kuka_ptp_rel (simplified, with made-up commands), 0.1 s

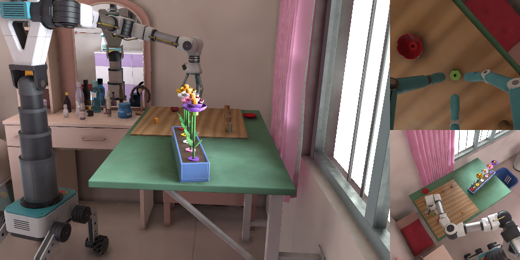R joints 84 6 103 87 97 77 147, 475 -632 846, 0 0 -100, 47 -88 0, 36, tips 0 -24 199, 21 12 199, -21 12 200. Torso joints 388. Base. Camera -1362 -1177 1253, 92 27 -28, 28 -96 2

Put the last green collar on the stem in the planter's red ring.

PTP_REL {A1 -0.68, A2 0.24, A3 0.57, A4 -0.66, A5 0.49, A6 -0.54, A7 -0.04}
